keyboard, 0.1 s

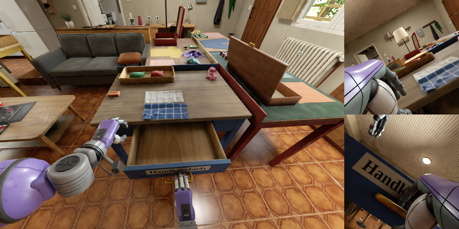R 26 581 152, -7 55 83, -5 -84 55, 36, tips 15 22 124, 22 72 125, 4 72 125, -12 73 122. L -196 380 282, 9 83 55, 7 55 -83, 26, tips 15 -26 124, 21 -67 126, 4 -68 125, -13 -68 122. Base. Head -5 45. Camera 1265, 0 71 71, 100 0 0

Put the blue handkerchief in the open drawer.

R> r3 s6
